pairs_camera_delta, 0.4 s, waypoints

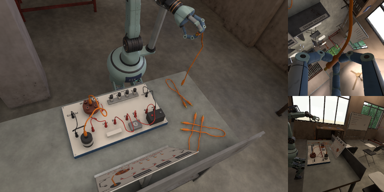R 257 -279 873, 68 73 -3, 57 -55 -60, 12, tips 0 -17 131, 12 7 131, -10 6 130. Base. Camera 1047, 10 -61 -79

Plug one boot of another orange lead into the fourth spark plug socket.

position x=-25 y=+68 z=+34 rotation rx=+7.4 ry=-0.2 rz=+5.4 grip=-12 thumb thumb_x=+1 thumb_y=+16 thumb_z=-12 index index_x=-9 index_y=-13 index_z=-9 middle middle_x=+1 middle_y=-11 middle_z=-4 | base forward=+0 left=+0 turn_left=+0.0
